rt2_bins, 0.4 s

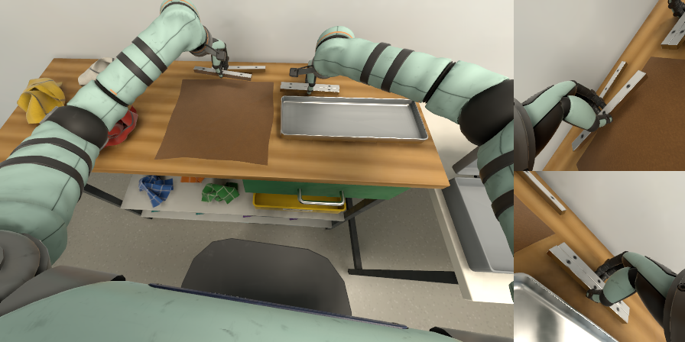R 665 -72 862, 0 0 -100, 100 4 0, 24, tips 12 23 104, 18 59 105, 3 60 105. L 654 196 905, 0 0 -100, -98 17 0, 9, tips 16 -28 104, 19 -50 105, 4 -49 104. Base. Head 8 55. Camera 147 11 1313, 42 8 -90, 14 -99 -2

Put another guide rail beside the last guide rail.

0 128 128 128 128 128 128 227 128 128 128 128 128 128 128 128 128 145 114 119 128 128 160 255 128 128 128 128 128 128 128 128 128 128 128 128 128 128
